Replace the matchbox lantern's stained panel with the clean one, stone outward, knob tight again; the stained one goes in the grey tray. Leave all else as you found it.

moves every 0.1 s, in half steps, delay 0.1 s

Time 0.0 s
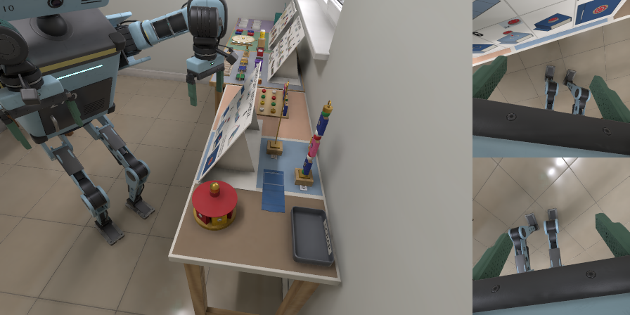C542 R394597369499600500440499420110e334555323 L482597425500600499439499421110e475554501

hold
R500494500e507512496 L500494500e504510499
R500482500e518524493 L500482500e510520494
R500468500e523524494 L500466500e511518491
R500456500e526516497 L500454500499500498500e508510488
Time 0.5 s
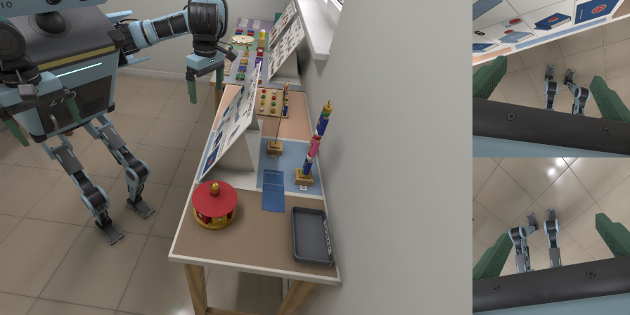C542 R394593369500600500440500420110e337559322 L482592425499600499439499421110e477556500

R498446501499500498500e527506501 L500444500e504502483
R498448501e521496503 L500446500e502492483
R500454500e517488504 L498456501e500486487
R500458500e512484505 L499460498e498482488
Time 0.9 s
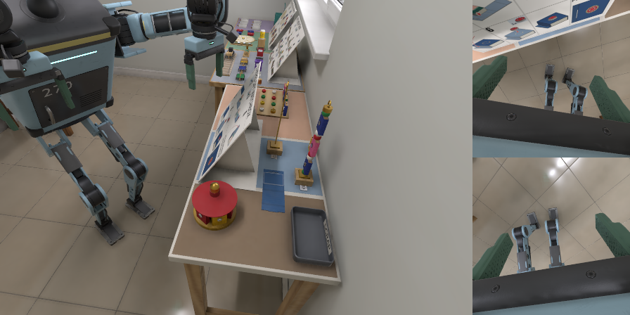C542 R394581369501600499440500420110e341558322 L482581425500600499439499421110e477555497

R500460500e511482507 L500460500e500484487
R500460500e507476505 L500460500e496488485
R502466499e501472504 L500468500e495488488
R502478499501500502500e493472504 L500480500501500502500e495480497
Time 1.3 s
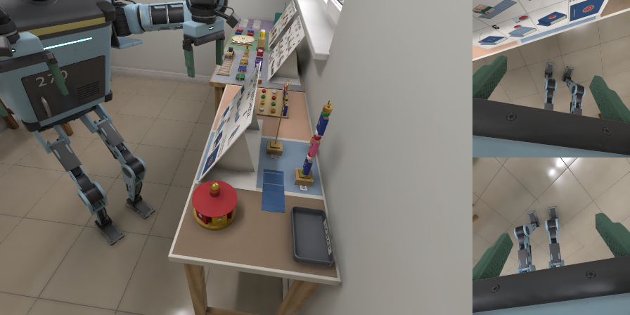C542 R394573369500600499440499420110e343553323 L482573425500600499439499421110e477552494

L502494499
R500502500
hold
hold
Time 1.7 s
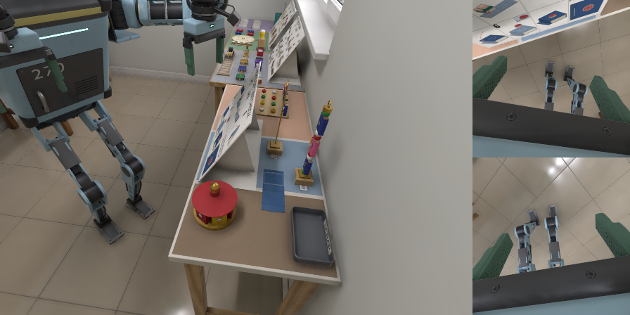C542 R394572369500600500440500420110e342551323 L483572425499600499439499421110e476550494

hold
hold
B505498502
B514495506
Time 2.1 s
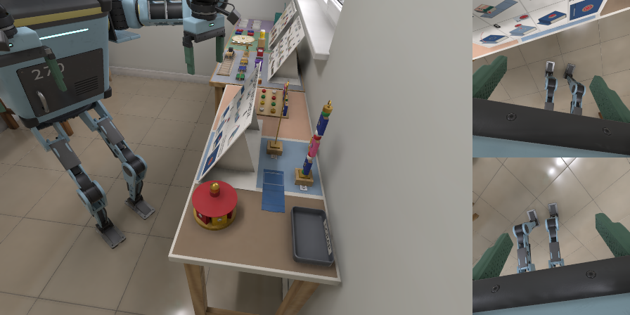C542 R394572369500600499440500420110e343551323 L483572425500600499439499421110e476550494

R502502496 B524492511
B533489514
B541486518
B549484521
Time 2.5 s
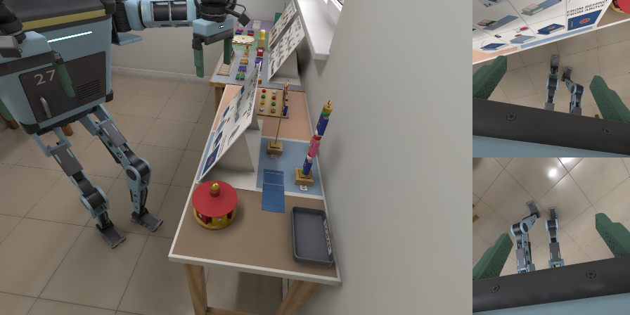C542 R406572359500600499443500418110e356551311 L492572419500600499443499418110e483550488

B555482524
B559481526
B562480527
B563480528
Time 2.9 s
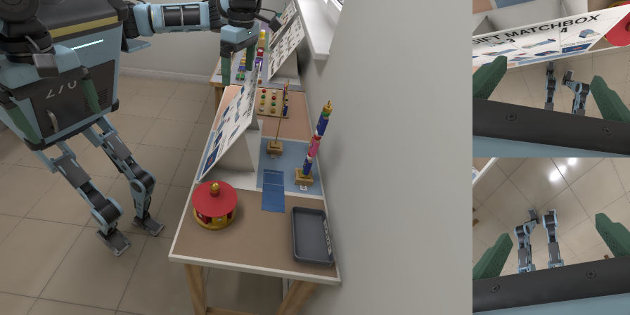C542 R430572342500600500450500413110e384551291 L511572409500600499449499414110e496550477

B563480528
B562480527
B559481526
B555482524
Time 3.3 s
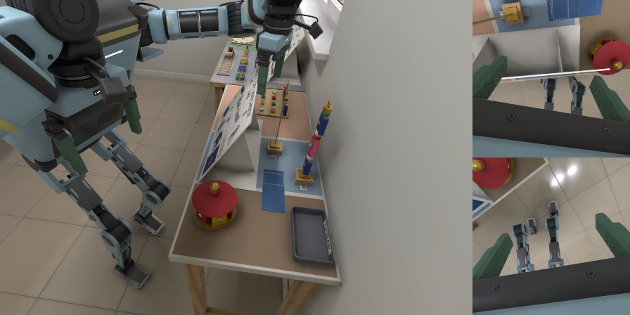C542 R457572327500600500457500410110e415551272 L532572400500600499457499410110e512550467

B548484521
B541487518
B533489515
B524492511
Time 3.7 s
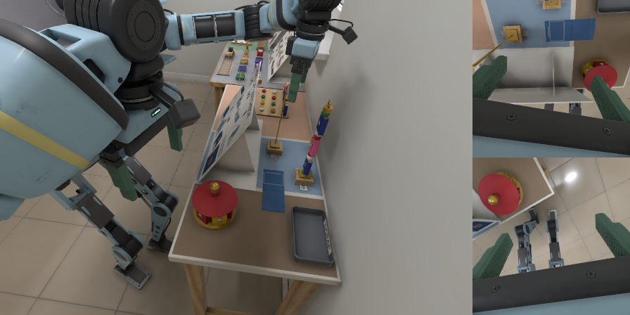C542 R476572317500600500463500407110e437551261 L547572394499600499462499408110e522550460

B515495507
hold
hold
R497500503500504500460 B500500500
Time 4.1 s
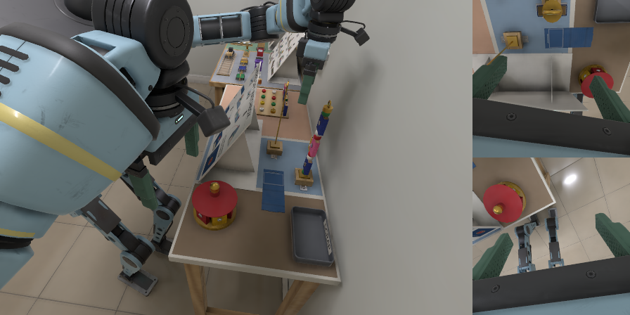C542 R480572316500600500464500407110e442551258 L550572394500600499463499407110e525550459

R501504507500518500460e492480496
R507512512500540500460e487458497
R508520522500566500460e483436501 Le500502500
R509526529500588500470e487434506
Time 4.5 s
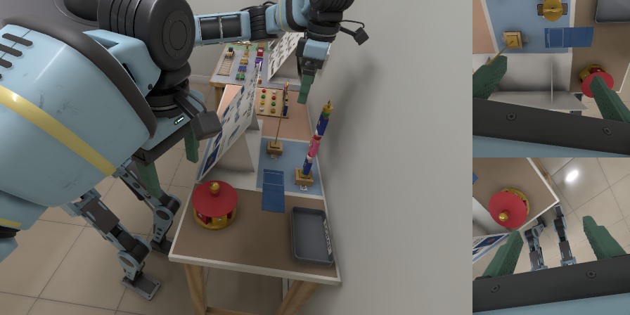C542 R481575319500600499438499421066e440543258 L550572394500600499463499407110e525550459

R510528534500600500500e504454515
R513528534502604499500e514480514
R513530534502604499500e518486516
R511532532500604500500e521486519
